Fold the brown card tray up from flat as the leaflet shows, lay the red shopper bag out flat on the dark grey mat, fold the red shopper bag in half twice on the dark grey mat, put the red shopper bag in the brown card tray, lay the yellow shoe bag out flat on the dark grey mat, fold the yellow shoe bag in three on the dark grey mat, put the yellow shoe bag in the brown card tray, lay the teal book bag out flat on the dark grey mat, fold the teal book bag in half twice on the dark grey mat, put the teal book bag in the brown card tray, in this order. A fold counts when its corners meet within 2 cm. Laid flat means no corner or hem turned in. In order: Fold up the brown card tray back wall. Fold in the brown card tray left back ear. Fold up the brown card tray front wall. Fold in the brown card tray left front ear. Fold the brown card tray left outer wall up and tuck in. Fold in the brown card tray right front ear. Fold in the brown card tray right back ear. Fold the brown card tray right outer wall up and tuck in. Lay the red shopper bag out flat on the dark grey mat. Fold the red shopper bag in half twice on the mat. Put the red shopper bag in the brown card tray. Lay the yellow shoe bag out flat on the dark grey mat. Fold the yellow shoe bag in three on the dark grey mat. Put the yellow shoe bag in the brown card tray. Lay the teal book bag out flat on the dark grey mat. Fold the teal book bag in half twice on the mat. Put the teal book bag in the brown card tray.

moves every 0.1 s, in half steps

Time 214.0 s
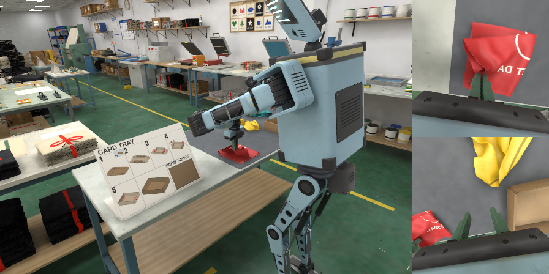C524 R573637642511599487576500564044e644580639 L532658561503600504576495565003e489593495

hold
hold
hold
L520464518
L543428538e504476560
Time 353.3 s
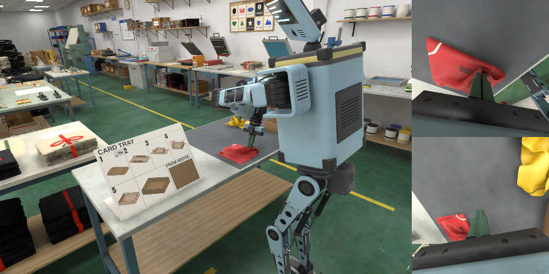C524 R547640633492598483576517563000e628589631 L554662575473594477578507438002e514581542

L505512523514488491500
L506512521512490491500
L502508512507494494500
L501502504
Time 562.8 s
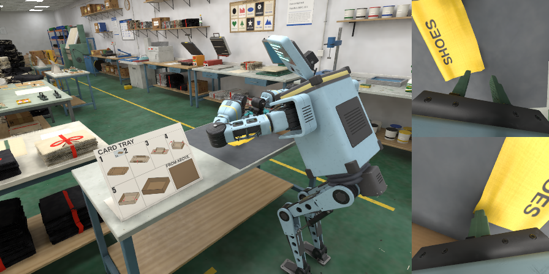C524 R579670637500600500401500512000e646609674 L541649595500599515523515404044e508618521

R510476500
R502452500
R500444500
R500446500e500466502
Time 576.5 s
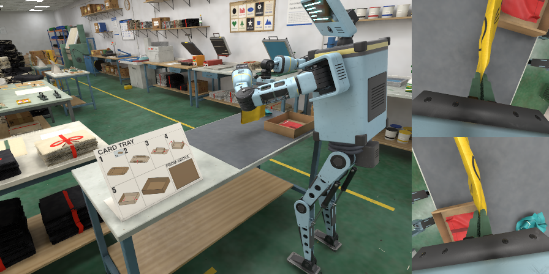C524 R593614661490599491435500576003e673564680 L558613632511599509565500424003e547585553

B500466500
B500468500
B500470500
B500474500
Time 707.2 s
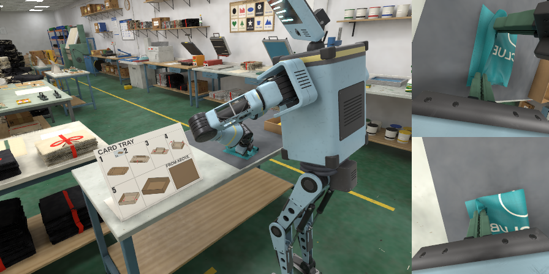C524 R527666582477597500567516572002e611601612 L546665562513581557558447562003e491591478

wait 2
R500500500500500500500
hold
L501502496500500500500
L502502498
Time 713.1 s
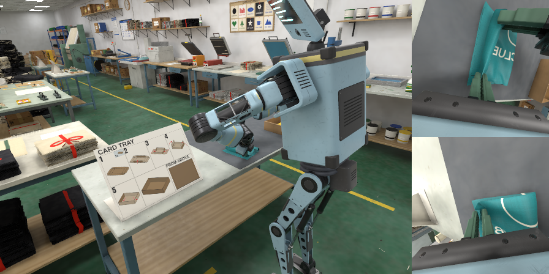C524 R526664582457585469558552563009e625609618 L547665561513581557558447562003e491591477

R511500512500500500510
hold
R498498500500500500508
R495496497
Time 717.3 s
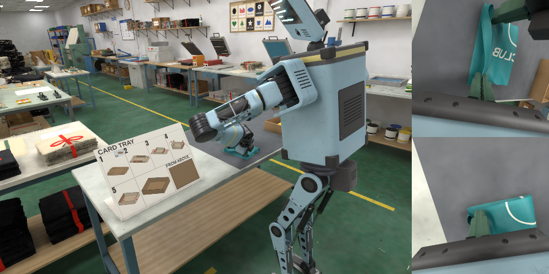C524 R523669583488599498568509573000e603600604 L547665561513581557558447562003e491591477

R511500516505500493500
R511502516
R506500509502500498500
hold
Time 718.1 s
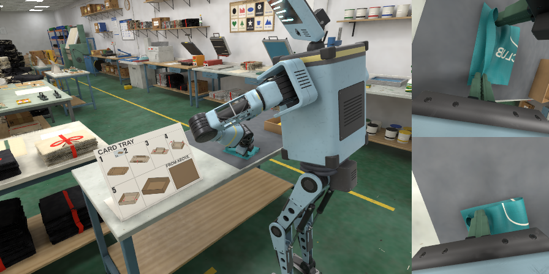C524 R525670586493600502568503573004e603599603 L547665561513581557558447562003e491591477

R492502493502500498516
R492502493
R493502495500500500508
R492502493
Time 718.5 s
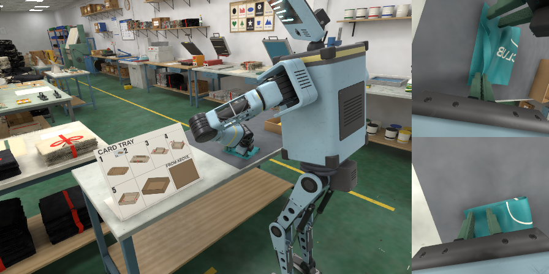C524 R524670585494600503568502573028e601598601 L547665561513581557558447562003e491591477

R492502493500500502508
R491502494
R493502495500500500500
hold
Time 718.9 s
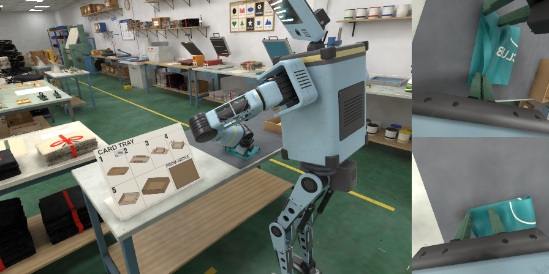C524 R523670584494600503568502573036e599597599 L547665561513581557558447562003e491591477

hold
hold
R498498498
R498478498493500506500
R500456500486498509500
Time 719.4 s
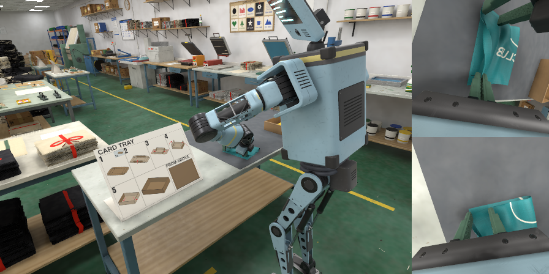C524 R522668583493600501568504573036e600597600 L547665561513581557558447562003e491591477

R503444504484498510500
R502448502485500507500
R500468500491500504500
R500488498
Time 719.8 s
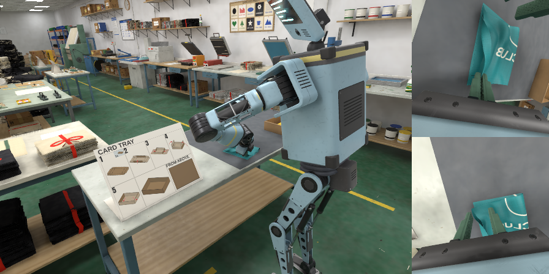C524 R523657584487599491567515573036e604595608 L547665561513581557558447562003e491591477

R500500500
hold
L500500502500500500510
L505502503500500500504
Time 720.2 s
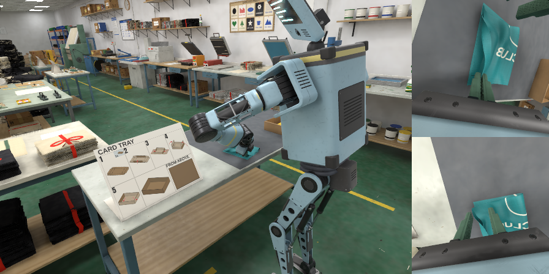C524 R522657584487599491567515573036e604595608 L547665561513581557558447562003e491591477

L508502507500500500504
hold
L502500502
hold
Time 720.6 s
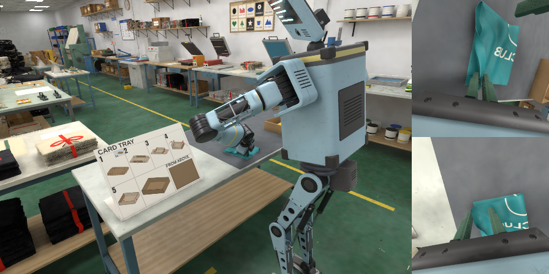C524 R522657584487599491567515573036e604595608 L548666562513581557558447562010e492592479

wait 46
L500500500500500500505
hold
hold
L500498498
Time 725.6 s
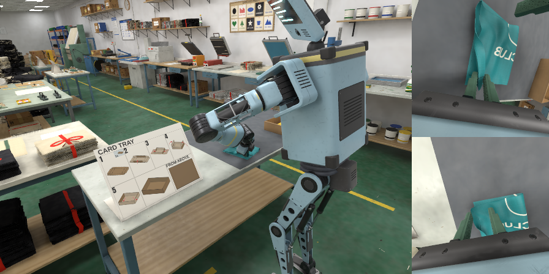C524 R523657584487599491567515573036e604595608 L548666562513581557558447562015e492592479

L497498496500500500503
L489496488
L481488479500500500510
L481468479
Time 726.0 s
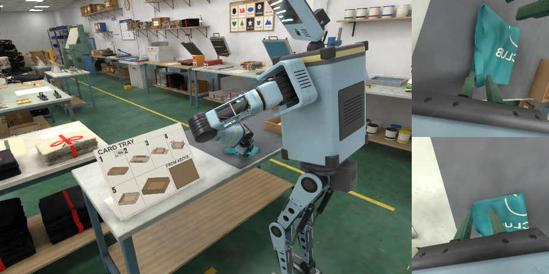C524 R523657584487599491567515573036e604595608 L546664559513581557558447562028e491590475

L485446485500500500516
L490424492
L495418497
L498448498
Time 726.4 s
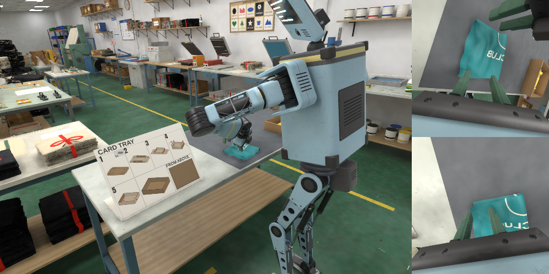C524 R522657584487599491567515573036e604595608 L543649557513581557558447562044e489581470

L500484500
hold
hold
L500500500
hold
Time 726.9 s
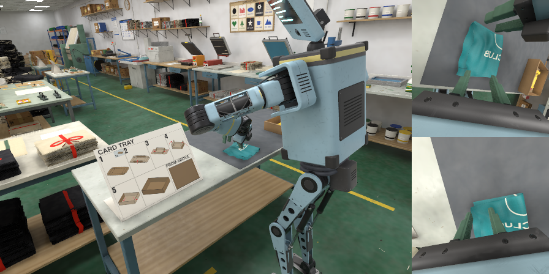C524 R523657584487599491567515573036e604595608 L543647557513581557558447562044e489580469

L500498500
hold
hold
hold
R511458516501506496500
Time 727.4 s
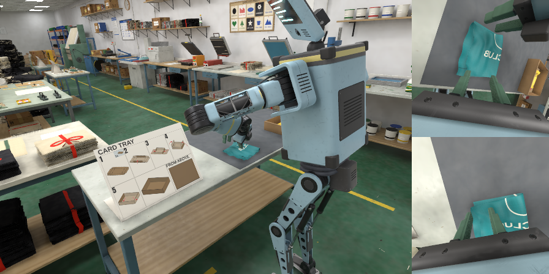C524 R523657584487599491567515573036e604595608 L543647557513581557558447562044e489580469

R523418534501510494500
R534408548501508494500 L500502500496500501500
R546426554503502493497 L500506500492500502500
R559444565503494493500 L498510500486502503500
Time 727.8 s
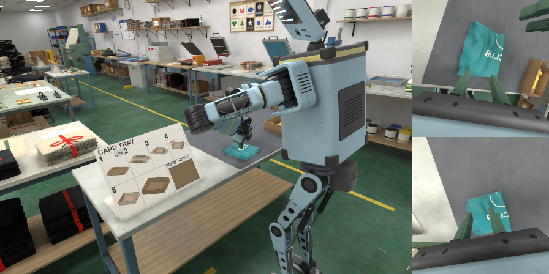C524 R530640593491599493571511569034e609588619 L543647557512583555558449563044e488580471

R571460575503488495497 L498514500480502504503
R581472583503482495500 L498516500477500507500
R587478586503480495497 L498516500475502507504e494492558
R587482586504480497500 L498518498473502506500e496490560
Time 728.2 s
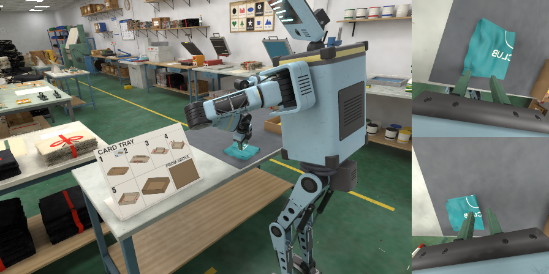C524 R544634608495600495564507576028e625585633 L543650557510590542561461569044e487579481

R587482584504478497497 L498516498473500506505e500494557
R587482586503478495500 L498516498475500507500e502496557
R587482586503480495500 L498518498475502507500
R587482586504480497500 L498516498473502506500
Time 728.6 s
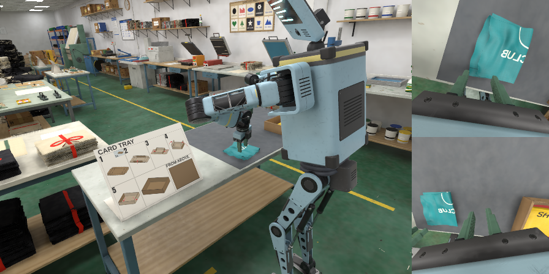C524 R566630629497600497550504587025e644581642 L542655557505598522563480575050e487578493

R587480586504480497495 L498514498473502506500
R587482586503480495500 L498514498475502507500
R580484579503480495500 L498514498477500507503
R549490549502488498500 L498508500484500503500
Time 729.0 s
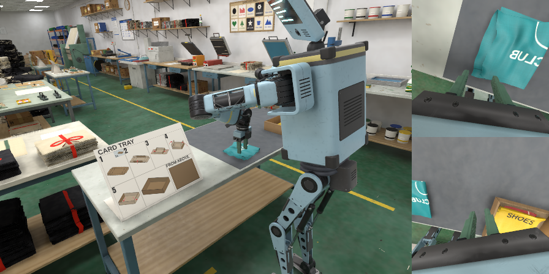C524 R585626647500600499536501593020e662576646 L542658556500600502564498577053e489578504

hold
hold
R498500498502500500500
hold
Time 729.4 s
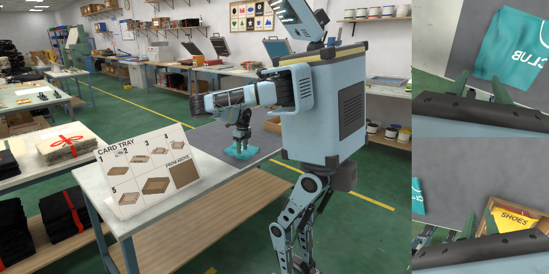C524 R587625649500600500534500594020e664576646 L541658556500600500564500577053e490578506

hold
hold
L497522496502500498500
L497544495505500497500
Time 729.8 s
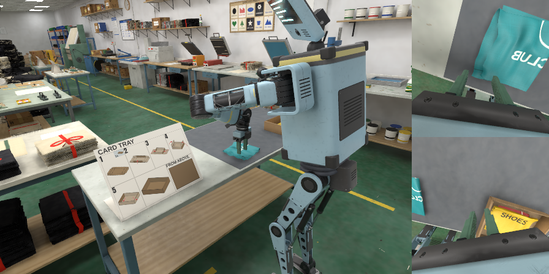C524 R587625650500600500534500594020e664576646 L541660556500600500564500577053e490579505

L499546496
L498534498
L500526500
L500520500
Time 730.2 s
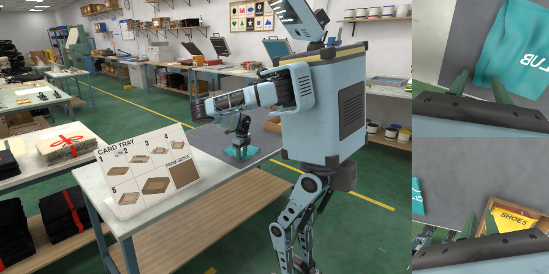C524 R587625650500600500534500594020e664576646 L541668556501600502564498577053e491583504

hold
L500502500
hold
hold
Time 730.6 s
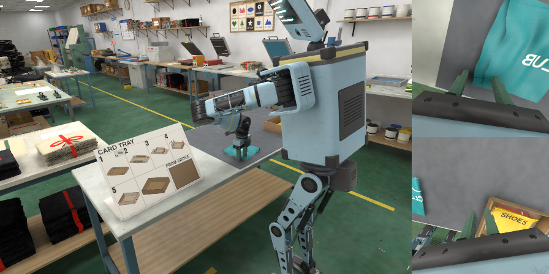C524 R587625650500600500534500594020e664576646 L541669556501600502564497577053e491584504

hold
L503504504500500498494
L506504507500500498485
L506504507500500500500
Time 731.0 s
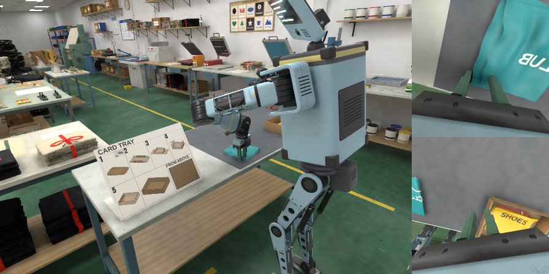C524 R587625650500600500534500594020e664576646 L542669557503600503564496577040e491584504

L506504507500500500490
L508504509502500498500
L506504507502500498490
L506504509504500497500
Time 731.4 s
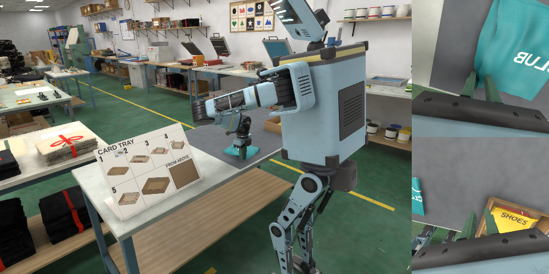C524 R587625650500600500534500594020e664576646 L543669558504600504564495577021e492585505

L506504507504500497491
L508504509504500497491
L510506508502500498494
L508506509500500500494
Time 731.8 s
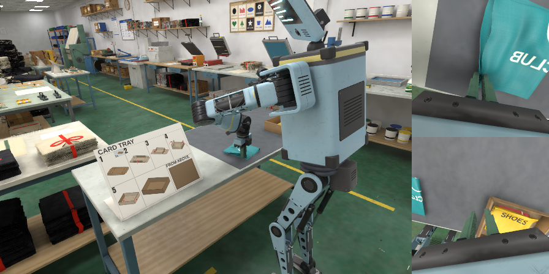C524 R587625649500600500534500594020e664576646 L544669560505600506564492576007e492585505

L509508504500500500500
L507508503
L506508501
L506492499496500501490
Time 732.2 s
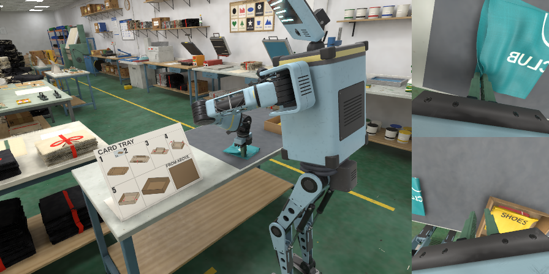C524 R587625650500600500534500594020e664576646 L545669561505600507564491576005e492585506

L504476497495500503500
L500462500495500505500
L500460500495500503500
L500476500
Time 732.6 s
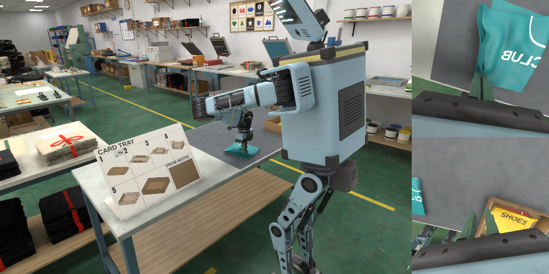C524 R587625650500600500534500594020e664576646 L545662561503600503564496577002e492582508

hold
hold
hold
hold
L515462515500500502500e503476526
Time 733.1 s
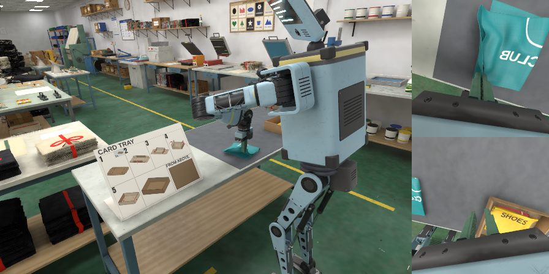C524 R587625650500600500534500594020e664576646 L545661561503600503564496577002e492581509

L529424533
L538414545500500502500
L542426546500502502500
L547438551501502504500
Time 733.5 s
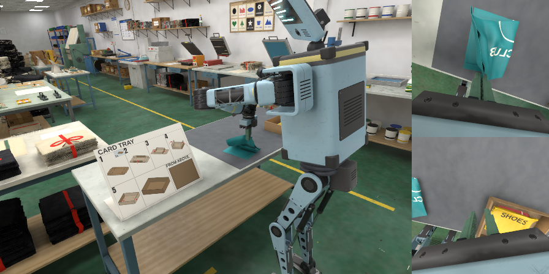C524 R587625650500600500534500594020e664576646 L553644569501600503565497576002e494573520

L551450559501502504500
L559468565
L561486569503502504500
R500500500 L561512567503502504500
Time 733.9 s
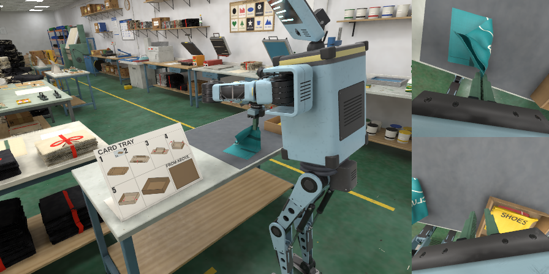C524 R587625650500600500534500594020e664576646 L566637583498600504566498575002e505570537

L560530563503502504500
L555548558503502504500
L550562555503504504500
L545572552
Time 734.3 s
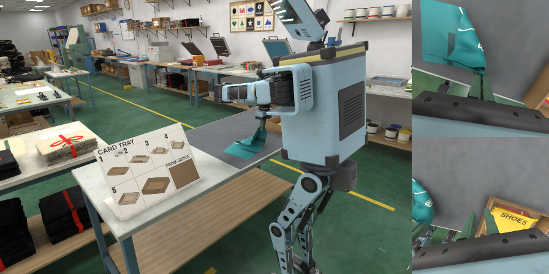C524 R587625650500600500534500594020e664576646 L578646596496600505567499574002e519577549

L542574546502502502500
L536570537
L529562531502500502500
L521552524
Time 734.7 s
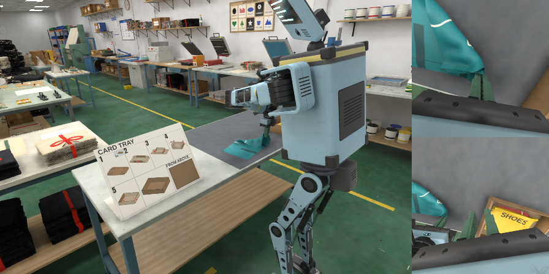C524 R587625650500600500534500594020e664576646 L586661605494600505568500574002e533585555

L516538517
L508522511
hold
hold
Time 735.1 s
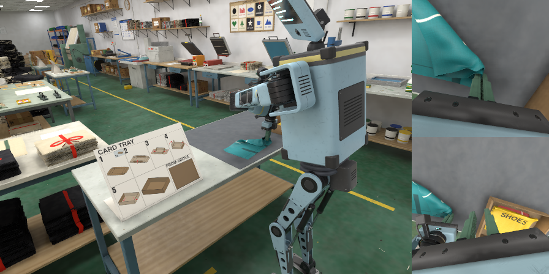C524 R587625650500600500534500594020e664576646 L588666608494600506568499574002e537588556

hold
hold
hold
L500502498500500500510
L500502498500500500506
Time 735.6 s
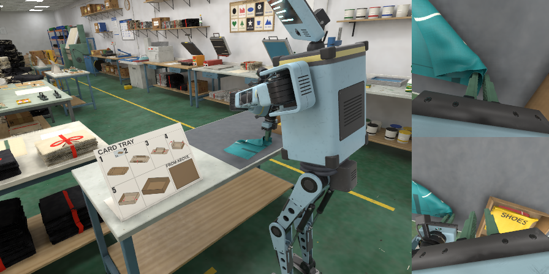C524 R587625650500600500534500594020e664576646 L589667608494600506568499573012e537588556

hold
hold
hold
hold
L500500500500500500507
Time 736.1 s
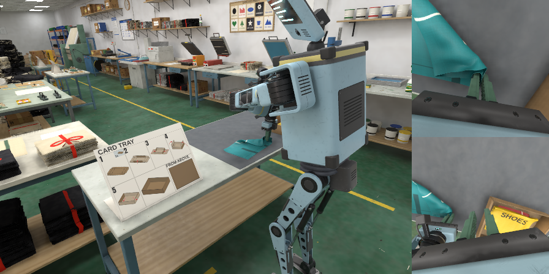C524 R587625650500600500534500594020e664576646 L588667608494600506568499573007e537588555

hold
hold
hold
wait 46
L505500505500500500503
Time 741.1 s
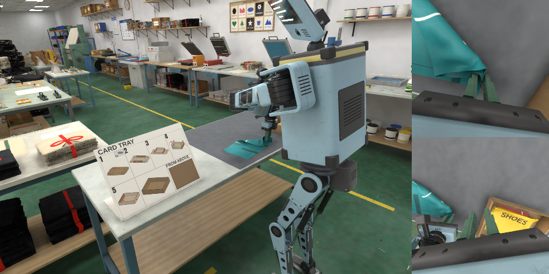C524 R587625650500600500534500594020e664576646 L588667608494600506568499573014e537588555

L513500516
L521502522500500500497
L523502524
L518486519500500500509
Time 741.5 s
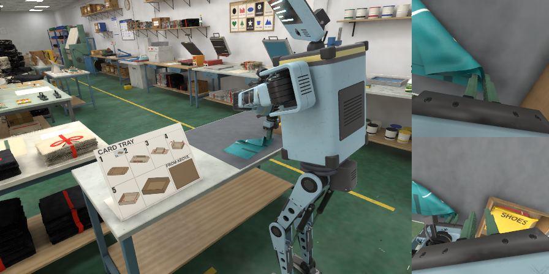C524 R587625650500600500534500594020e664576646 L592667612494600506568500574014e543589558

L508454511
L498432502502500500512
L492428493
L483436479
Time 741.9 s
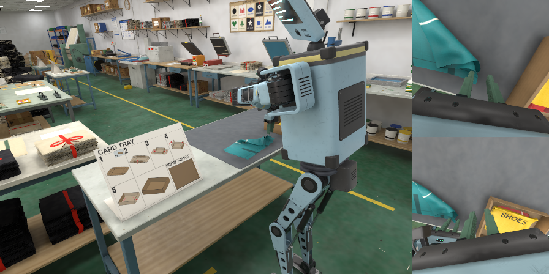C524 R587625650500600500534500594020e664576646 L593654612494600507568499573028e540582559

L466450456
L450462435
L439470423
L436474417498500500500
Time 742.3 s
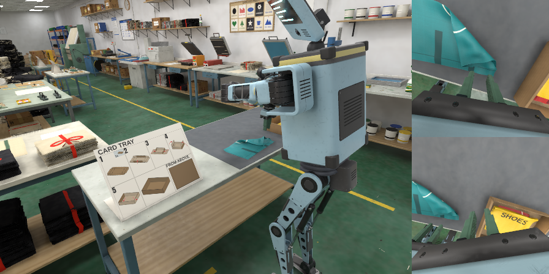C524 R587625650500600500534500594020e664576646 L583645599495600507568498573028e524576552

L434478418
L434488420498500498494
L431504422496500499500
L427520425493500497489
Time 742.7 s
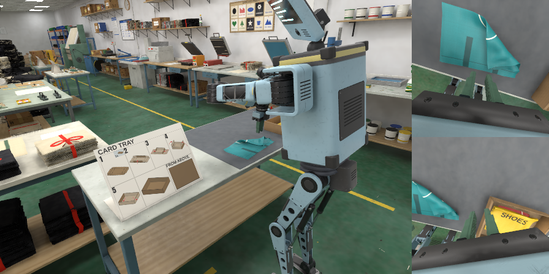C524 R587625650500600500534500594020e664576646 L570642584495600507568499573022e507573538

L427534432493500495500
L425540434492500493489
L425542434492500493500
L440534445493500495500
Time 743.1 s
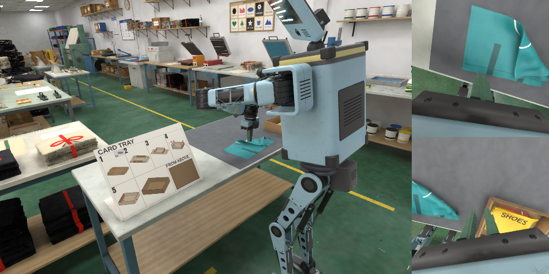C524 R587625650500600500534500594020e664576646 L551650567499600501568499573000e494575519

L470518472
hold
hold
hold
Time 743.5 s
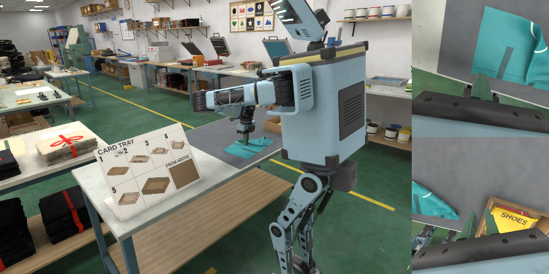C524 R587625650500600500534500594020e664576646 L548652564500600500568500573000e493576515

R489516457 L490500490
R478532415500502500500 L479500480
R475538397 L476500474
R475538397 L476498474
